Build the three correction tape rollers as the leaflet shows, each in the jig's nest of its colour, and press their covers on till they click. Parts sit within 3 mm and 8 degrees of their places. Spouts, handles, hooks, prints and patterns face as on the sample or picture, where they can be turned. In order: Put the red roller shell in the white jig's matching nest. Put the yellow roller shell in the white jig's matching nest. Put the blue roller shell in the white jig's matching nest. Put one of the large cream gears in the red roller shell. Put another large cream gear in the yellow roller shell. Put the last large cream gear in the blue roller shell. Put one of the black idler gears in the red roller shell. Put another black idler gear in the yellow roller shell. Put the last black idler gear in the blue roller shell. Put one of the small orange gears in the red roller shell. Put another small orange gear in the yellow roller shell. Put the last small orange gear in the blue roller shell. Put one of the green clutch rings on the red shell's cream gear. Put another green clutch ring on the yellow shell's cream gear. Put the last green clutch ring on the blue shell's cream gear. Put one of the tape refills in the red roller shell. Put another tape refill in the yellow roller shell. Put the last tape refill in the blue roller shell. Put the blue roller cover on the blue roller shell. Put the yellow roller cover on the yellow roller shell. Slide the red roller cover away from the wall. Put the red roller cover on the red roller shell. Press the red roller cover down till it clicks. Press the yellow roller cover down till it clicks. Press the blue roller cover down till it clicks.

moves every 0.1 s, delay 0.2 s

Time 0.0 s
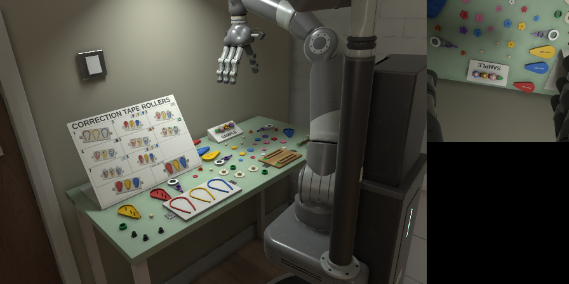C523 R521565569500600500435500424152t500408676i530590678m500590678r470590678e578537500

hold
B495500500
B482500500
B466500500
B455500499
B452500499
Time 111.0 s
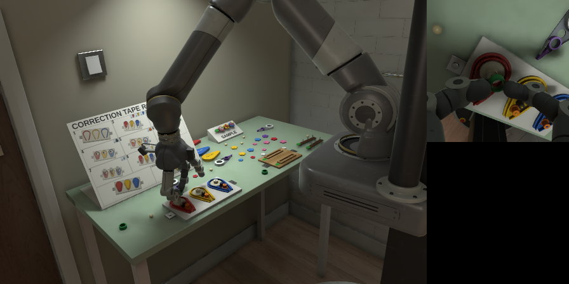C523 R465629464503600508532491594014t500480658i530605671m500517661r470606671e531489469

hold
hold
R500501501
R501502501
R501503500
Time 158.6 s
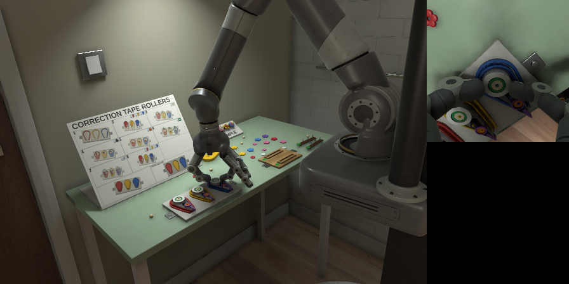C523 R492633488504600500600496492027t500472658i530601673m500523660r470607671e542482471

Rm500496499
R500499500t500501500m500498500
Rt500499500m500501500
R500497500t500498500m500502500
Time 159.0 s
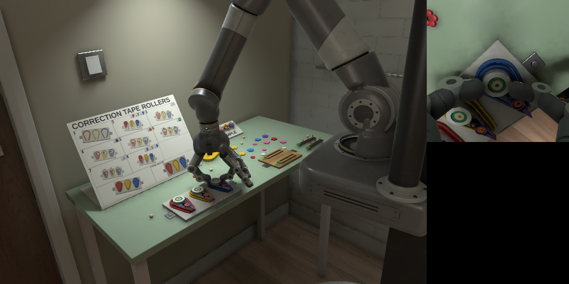C523 R492633488504600500600496492027t500472658i530601673m500523660r470607671e542482470

R501492500t500496500m500504500
R502487503500501500500t500491501i500510494m500511500r500507495
R507485513500504500500i500515490m500511501r500511492
R512486526500508500500i500518488m500508501r500514489
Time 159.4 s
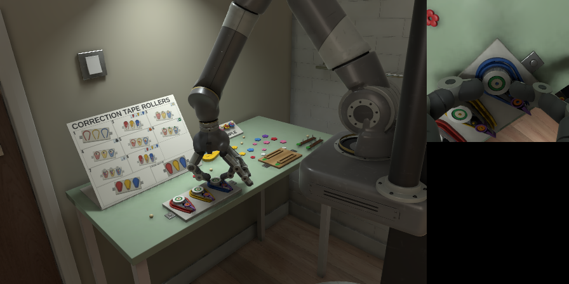C523 R492630488504600500600496492032t500470658i530601673m500525660r470607671e544480469

R512492540498513500500i500513491r500511491
R508498551497518499500i500509493r500508493
R504501555496520499500i500505496
R503500555495520500500i500504497
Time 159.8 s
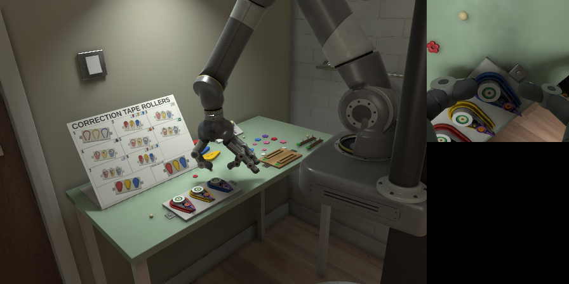C523 R497626502504600498597495476048t500463658i530620661m500535661r470621660e548480475

R503500555495517500500
R501501556495514501500r500501499
R495501554496510501500
R488500552496507501500
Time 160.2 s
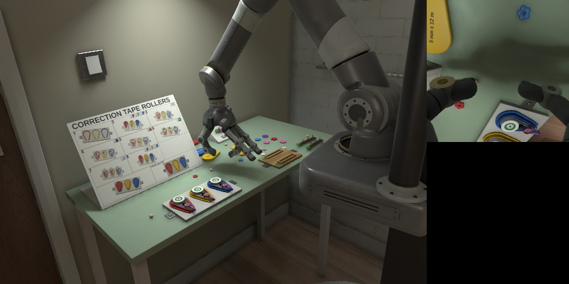C523 R499626526503599489587492451048t500463659i530624657m500535661r470624657e547488488

R475501546496504501500e490533532
R464503538496503502500
R459506525496503502500
R458509513496503502500
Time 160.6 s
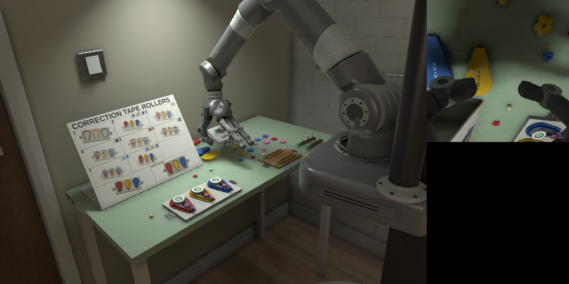C523 R491626547500598481582489443049t500463659i530624658m500535661r470625657e543502502

R466513505
R479514501
R490509499500500501500
hold
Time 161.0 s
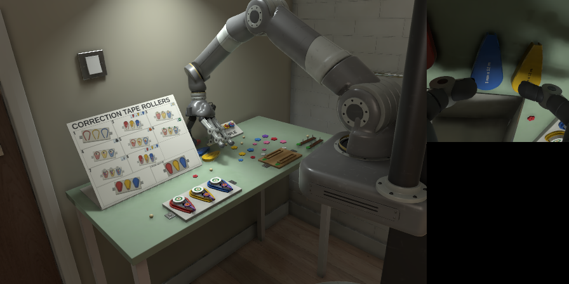C523 R477630553498597476580487441049t500463659i530624658m500535661r470625657e536514506

hold
hold
R500504499
R501508499
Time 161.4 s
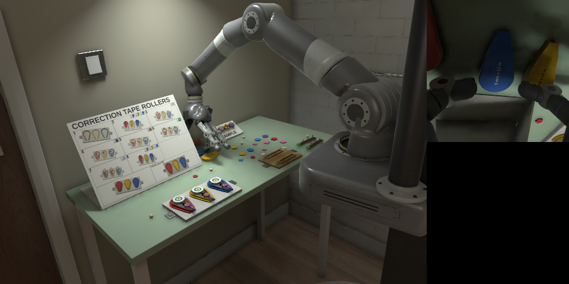C523 R474632553498597476580487441049t500463659i530624658m500535661r470625657e535516507

R501509499500499500500
R500507499
R500506500
R500504500
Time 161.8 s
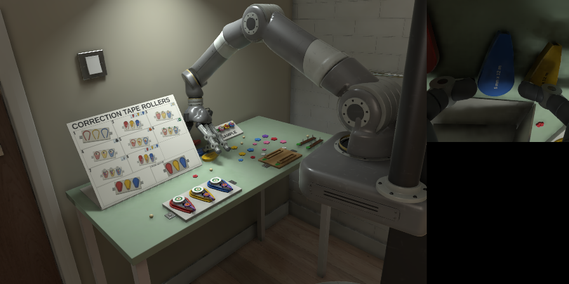C523 R474635553498597476580488442049t500463659i530624658m500535661r470625657e534518507

hold
hold
Rt500504499m500496499
Rt500505499m500495499
hold
